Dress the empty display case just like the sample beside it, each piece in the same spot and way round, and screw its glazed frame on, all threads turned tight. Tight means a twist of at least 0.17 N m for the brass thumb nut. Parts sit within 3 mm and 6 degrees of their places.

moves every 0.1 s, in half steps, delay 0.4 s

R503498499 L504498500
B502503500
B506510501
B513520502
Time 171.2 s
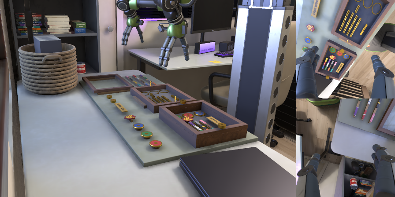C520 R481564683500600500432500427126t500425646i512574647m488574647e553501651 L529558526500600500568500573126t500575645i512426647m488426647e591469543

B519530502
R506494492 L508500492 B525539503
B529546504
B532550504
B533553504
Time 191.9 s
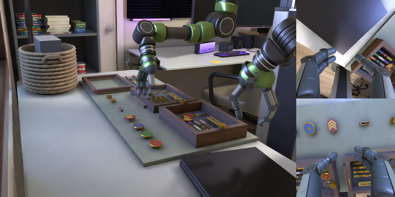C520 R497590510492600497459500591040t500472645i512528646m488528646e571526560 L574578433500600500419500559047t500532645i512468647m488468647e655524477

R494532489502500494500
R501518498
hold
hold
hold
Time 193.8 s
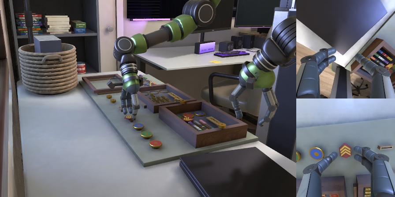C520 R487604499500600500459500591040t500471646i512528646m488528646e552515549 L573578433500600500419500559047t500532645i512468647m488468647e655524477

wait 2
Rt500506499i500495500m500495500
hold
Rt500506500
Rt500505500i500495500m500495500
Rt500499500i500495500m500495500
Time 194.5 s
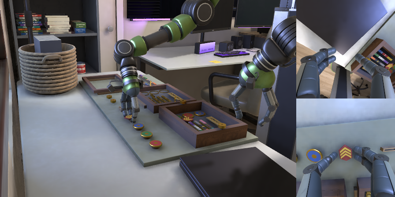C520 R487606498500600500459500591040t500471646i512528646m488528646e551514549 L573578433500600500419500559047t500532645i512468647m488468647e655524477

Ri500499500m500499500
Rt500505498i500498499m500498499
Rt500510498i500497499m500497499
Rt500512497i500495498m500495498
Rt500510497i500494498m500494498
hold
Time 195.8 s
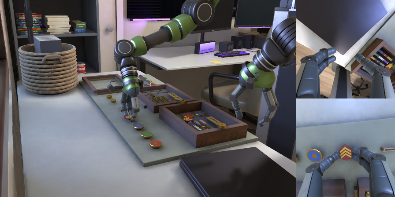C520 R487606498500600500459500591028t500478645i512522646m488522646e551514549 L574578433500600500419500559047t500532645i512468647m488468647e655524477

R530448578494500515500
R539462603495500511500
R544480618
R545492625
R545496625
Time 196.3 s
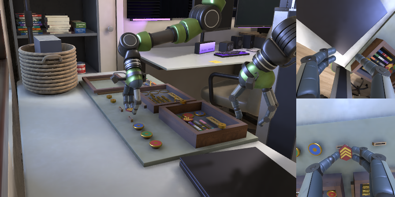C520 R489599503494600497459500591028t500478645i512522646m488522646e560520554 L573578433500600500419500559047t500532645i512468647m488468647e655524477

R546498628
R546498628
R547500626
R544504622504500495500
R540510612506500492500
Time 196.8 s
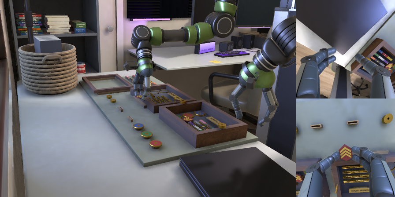C520 R497595528490599495459500591028t500478645i512522646m488522646e578528566 L573578433500600500419500559047t500532645i512468647m488468647e655524477

R532518589508500486500
R521522563509500484500
R512524538507500488500
R508524518
R505516509502500496500
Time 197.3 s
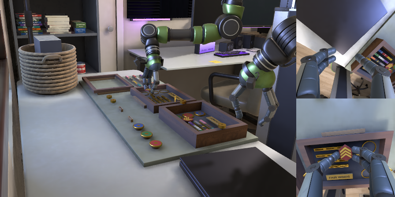C520 R507597555494600497459500591028t500478645i512522646m488522646e589530572 L574578433500600500419500559047t500532645i512468647m488468647e655524477

hold
hold
R503500499
hold
hold
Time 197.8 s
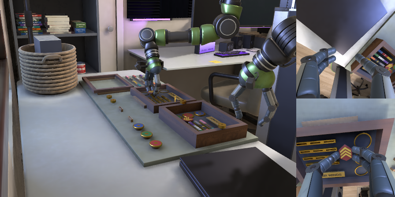C520 R508601560500600500459500591028t500478645i512522646m488522646e586530572 L573578433500600500419500559047t500532645i512468647m488468647e655524477

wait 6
R504502502
R504506502
R504508502499502502500
R502508501
hold
R502502501500500500500
hold
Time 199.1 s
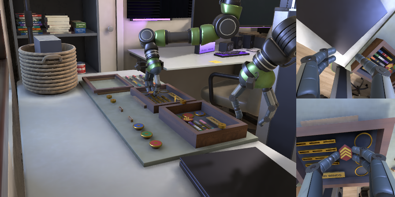C520 R509602560500600500459500591028t500478645i512522646m488522646e586530572 L573578433500600500419500559047t500532645i512468647m488468647e655524477

hold
hold
hold
hold
Rt500504499i500497499m500497499
Rt500500499i500499500m500499500
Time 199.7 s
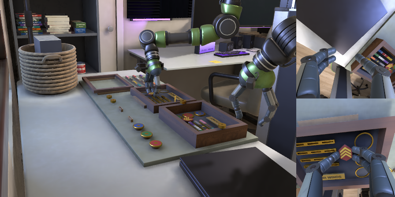C520 R509603560500600500460500592028t500478645i512523646m488523646e586530572 L573578433500600500419500559047t500532645i512468647m488468647e655524477

Rt500498500i500501500m500501500
Rt500497500i500503500m500503500
Rt500497500i500504500m500504500
Ri500503500m500503500
Ri500501500m500501500
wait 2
R502496501
hold
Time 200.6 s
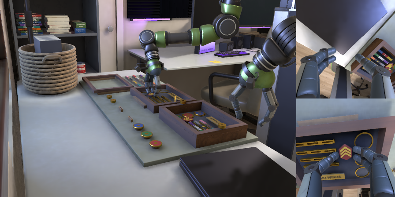C520 R509603560500600500460500592036t500474645i512527646m488527646e586530572 L573578433500600500419500559047t500532645i512468647m488468647e655524477

R502494501t500499500
R502494501
hold
Rt500499500
hold
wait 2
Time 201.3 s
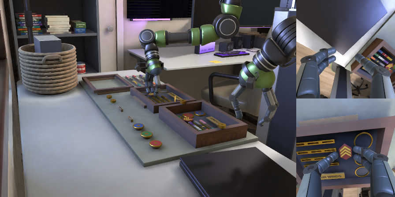C520 R509603560500600500460500592037t500473645i512527646m488527646e586530572 L573578433500600500419500559047t500532645i512468647m488468647e655524477

Rm500501500
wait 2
R502484501t500508500i500492500m500492500
R503472503501502503500t500511500i500488500m500488500
R502460510504510506500t500511500m500488500
R502454520508518512500t500502499i500498499m500498499
R500448532513526516500t500502500i500498500m500498500
R498448540515532521500t500501500m500499500
R494458550519536523500t500505499i500495499m500495499
R496472557518538525500t500502500i500498500m500498500
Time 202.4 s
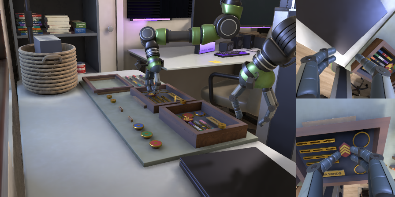C520 R508598561498600501463498593017t500482645i512516646m488517647e590530572 L573578433500600500419500559047t500532645i512468647m488468647e655524477

R494484562520538526500m500499500
R493492564520538526500t500503499i500497499m500497499
R492498566520538526500t500500501i500499500m500500501
R494500567520538526500t500503499i500498499m500498499
R493500569520540526500t500498501i500502501m500501501
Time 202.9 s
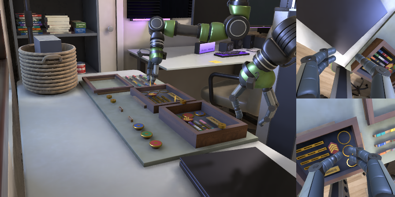C520 R507590570486598513484485598012t500485644i512514646m488514646e598531572 L574578433500600500419500559047t500532645i512468647m488468647e655524477

R493500569520540526500
R492502566520538526500t500498501
R492506566520538526500
R491522563518538525500
R492538560518536525500
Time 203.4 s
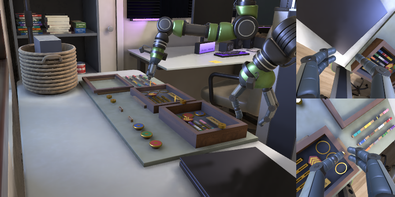C520 R505589584475591532516471594010t500486644i512513646m488513646e607530570 L574578433500600500419500559047t500532645i512468647m488468647e655524477

R494546550515530521500
R497546538513522516500
R499540523509514510500
R500532511504508506500
R500520504
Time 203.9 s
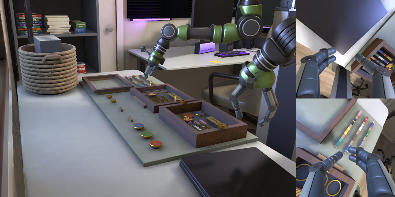C520 R503593598472581551547465581013t500484645i512514647m488514647e611530569 L574578433500600500419500559047t500532645i512468647m488468647e655524477

R502510501
hold
hold
hold
hold
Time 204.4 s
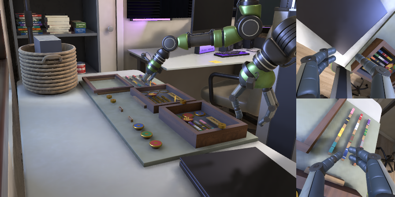C520 R502600604472576559558465573013t500484645i512514647m488514647e610530570 L573578433500600500419500559047t500532645i512468647m488468647e655524477

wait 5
R502510501
R502520501502502501500
R502524501
R502522501
R502514501
hold
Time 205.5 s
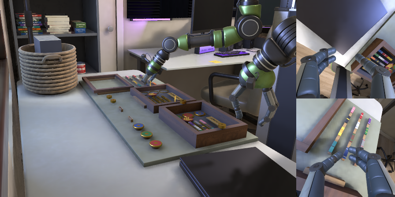C520 R502602603472576559558465573013t500484645i512514647m488514647e610530570 L574578433500600500419500559047t500532645i512468647m488468647e655524477

hold
hold
Rt500505500i500495500m500495500
hold
Rt500505500i500495500m500495500
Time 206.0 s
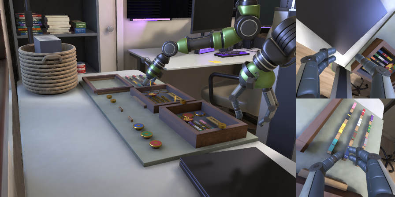C520 R502606604472575560559464573013t500484645i512514647m488514647e609530570 L574578433500600500419500559047t500532645i512468647m488468647e655524477

Rt500505500i500495500
Rt500501500i500495500m500500499
Ri500495500
Rt500503498i500499499m500495498
Rt500505498
hold
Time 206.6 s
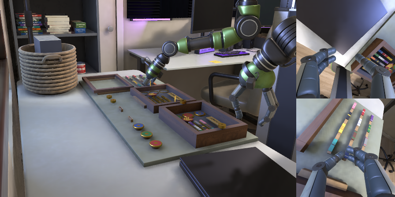C520 R502606604472575560559464573003t500490646i512508647m488511647e609530570 L574578433500600500419500559047t500532645i512468647m488468647e655524477

Rt500503499
hold
hold
R503484499498500499500
R502468494496500498500
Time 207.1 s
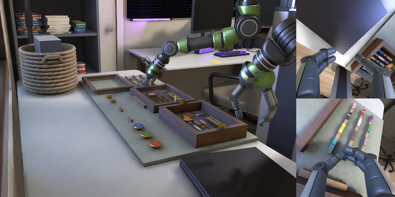C520 R502606604472575560559464573001t500491645i512507646m488511647e609530570 L574578433500600500419500559047t500532645i512468647m488468647e655524477

R504444484492502499500
R507428468486502496500
R509424441480504496500i500499500
R513430412478504495500t500503499
R516454390476504494500m500494498
R519476376478504495500
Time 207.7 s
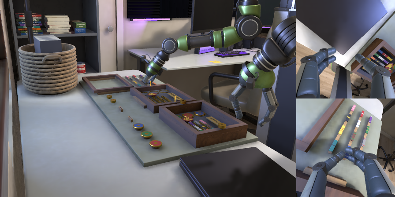C520 R502600602473577558559466573001t500491645i512507646m488511647e611530570 L573578433500600500419500559047t500532645i512468647m488468647e655524477

R522492370478504495500
R520496368478504495500
R520498368478502495500
R519498367478502495500
R519500367478502495500
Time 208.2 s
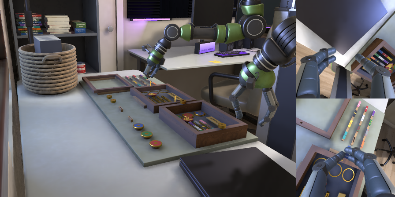C520 R505589581477586546560475576001t500491645i512506646m488511647e615529573 L574578433500600500419500559047t500532645i512468647m488468647e655524477

R519500367476504496500
R520508374476504496500
R518518384476504494500
R514530408478504495500
R512538436482502497500
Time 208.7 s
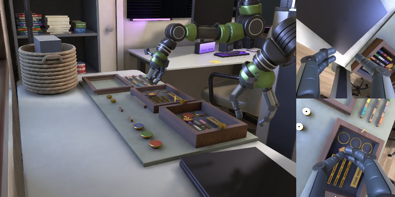C520 R509589553481593533561485578001t500491645i512506646m488511647e611530576 L574578433500600500419500559047t500532645i512468647m488468647e655524477

R506538464486502496500
R504530484492500499500
R502518494
hold
R502502501
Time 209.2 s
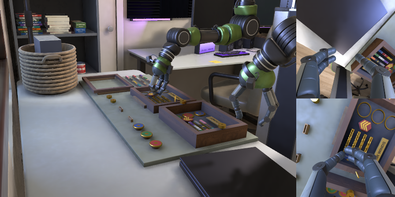C520 R512594533484597520563494578001t500491645i512506646m488511647e607530576 L574578433500600500419500559047t500532645i512468647m488468647e655524477

hold
hold
hold
hold
hold
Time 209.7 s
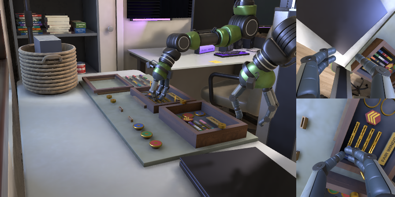C520 R512598530485597517563496578001t500491645i512506646m488511647e607530576 L574578433500600500419500559047t500532645i512468647m488468647e655524477

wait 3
R502502501501500503500
R502506501
R502510501
R502510501502500501500
hold
hold
R502500501
hold
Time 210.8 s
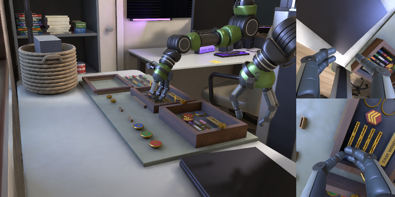C520 R512600530484597517563496578001t500491645i512506646m488511647e607530576 L574578433500600500419500559047t500532645i512468647m488468647e655524477

hold
hold
hold
hold
Rt500502499m500497499
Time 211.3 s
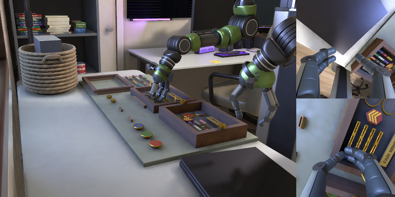C520 R512600530484597518563496578001t500490645i512506646m488511647e606530576 L574578433500600500419500559047t500532645i512468647m488468647e655524477

R504498502t500501500m500499500
R506498502t500498500i500502500m500502500
Rt500497500i500503500m500503500
Rt500496500i500505500m500504500
Rt500496500m500504500
Ri500505501m500501500
R502498501
Rt500497500
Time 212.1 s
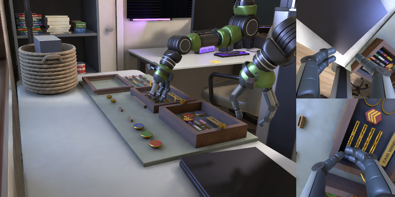C520 R513600531484597518563496578005t500488645i512507646m488513647e607530576 L574578433500600500419500559047t500532645i512468647m488468647e655524477

hold
Ri500501500
Rt500498501
Rt500498501
hold
hold
Rt500497501
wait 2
R499486502
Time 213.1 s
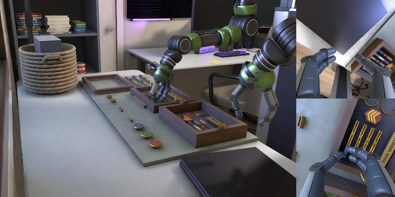C520 R513600531484597518563496578012t500485645i512513647m488515647e607530576 L574578433500600500419500559047t500532645i512468647m488468647e655524477

R500470506502500501500
R494454524510498502500t500498501
R492444546518498503500t500501500
R482452579520496504500i500501500
R477466607520496504500
R470482628516498502500
R469492637516498504500
R468498640514498504500
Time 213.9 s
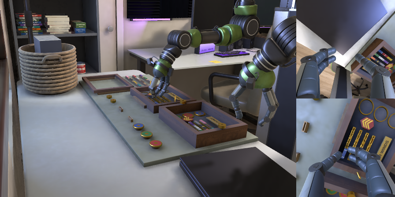C520 R512594534483596522562493578014t500483646i512513647m488515647e608530576 L573578433500600500419500559047t500532645i512468647m488468647e655524477

R468498640514498504500
R466498640514498504500
R466498640514498504500
R468500640514498504500
R468500640514498502500
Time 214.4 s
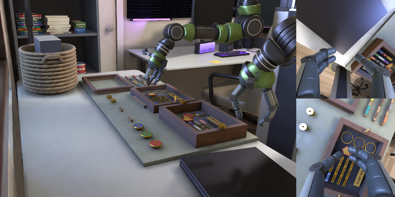C520 R505590559480592533561485578014t500484646i512514647m488515647e612530574 L574578433500600500419500559047t500532645i512468647m488468647e655524477

R468500640514498502500
R468498640514498504500
R468498638514498504500
R468498638514498504500
R468498638514498502500
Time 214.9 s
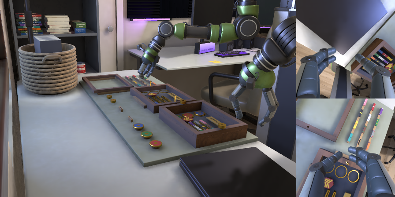C520 R498590589478589541560480577014t500484646i512514647m488515647e607530571 L574578433500600500419500559047t500532645i512468647m488468647e655524477

R468502638516498502500
R472514629516498502500
R476530616517498505500
R483544588516498504500
R488552560514498504500
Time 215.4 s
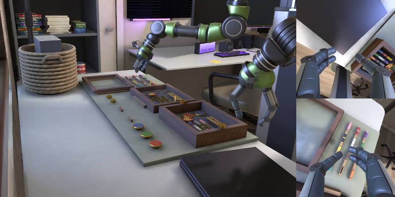C520 R490590622475583549559473576014t500484646i512514647m488515647e592530575 L574578433500600500419500559047t500532645i512468647m488468647e655524477

R495546533510500502500
R498536514
R502520505
R502508501502500501500
hold
